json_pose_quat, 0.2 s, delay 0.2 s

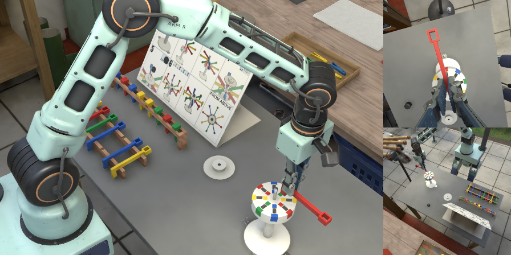R 473 -232 258, -1 1 -100, -100 -8 1, 6. Base. Camera -121 -688 1152, 41 57 -71, 82 -58 0
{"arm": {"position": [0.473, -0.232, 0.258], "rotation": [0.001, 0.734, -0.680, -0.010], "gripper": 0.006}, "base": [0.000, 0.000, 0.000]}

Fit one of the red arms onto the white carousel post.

{"arm": {"position": [0.475, -0.237, 0.232], "rotation": [0.000, 0.731, -0.682, -0.003], "gripper": 0.000}}
